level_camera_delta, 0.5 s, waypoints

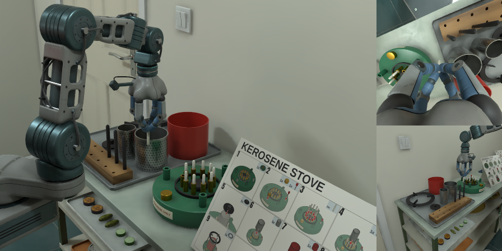R -111 563 1293, -1 100 0, 46 0 89, 3, tips 0 -11 156, 11 0 157, 0 11 157, -11 0 157. Camera 752, 1 40 92, 100 -2 0

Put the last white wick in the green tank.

R604501381500533499497t500508496i485500492m500486492r515500492
